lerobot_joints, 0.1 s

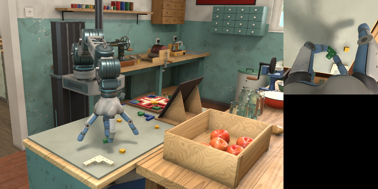R joints 56 -28 61 51 0 68 3, 613 -392 61, 0 0 -100, 85 -53 0, 31, tips 0 -26 157, 107 0 151, 0 24 157, -107 0 151. Torso joints 588. Base. Camera 1306 -1052 507, -61 74 -28, 77 64 3
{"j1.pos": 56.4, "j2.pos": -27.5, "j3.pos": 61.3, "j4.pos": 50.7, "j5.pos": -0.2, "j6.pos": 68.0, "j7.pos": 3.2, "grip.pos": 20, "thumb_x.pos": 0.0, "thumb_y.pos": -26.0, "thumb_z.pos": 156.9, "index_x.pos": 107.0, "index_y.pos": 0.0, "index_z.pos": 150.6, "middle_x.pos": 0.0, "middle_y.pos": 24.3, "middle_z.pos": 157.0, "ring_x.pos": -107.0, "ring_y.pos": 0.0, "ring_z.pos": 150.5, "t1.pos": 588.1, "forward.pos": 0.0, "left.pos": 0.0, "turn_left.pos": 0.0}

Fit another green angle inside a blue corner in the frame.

{"j1.pos": 58.7, "j2.pos": -32.2, "j3.pos": 57.8, "j4.pos": 57.3, "j5.pos": -0.2, "j6.pos": 64.9, "j7.pos": 3.0, "grip.pos": 10, "thumb_x.pos": 0.0, "thumb_y.pos": -21.5, "thumb_z.pos": 155.4, "index_x.pos": 104.9, "index_y.pos": 0.0, "index_z.pos": 151.8, "middle_x.pos": 0.0, "middle_y.pos": 17.3, "middle_z.pos": 154.1, "ring_x.pos": -104.9, "ring_y.pos": 0.0, "ring_z.pos": 151.8, "t1.pos": 588.1, "forward.pos": 0.0, "left.pos": 0.0, "turn_left.pos": 0.0}
